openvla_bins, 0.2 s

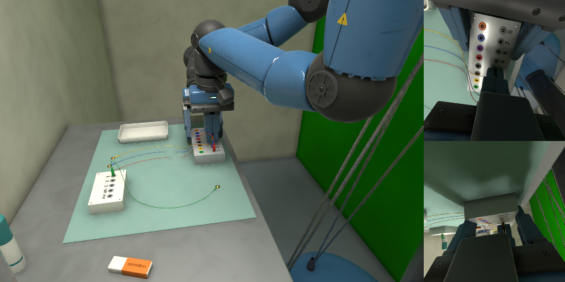R -19 -19 742, 10 95 -29, 99 -7 12, 70. L 0 -12 692, 1 87 49, 99 -8 12, 4. Base. Camera 374, -1 -87 -49

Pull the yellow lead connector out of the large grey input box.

128 128 128 128 128 128 149 128 121 123 128 128 128 0 128 128 128
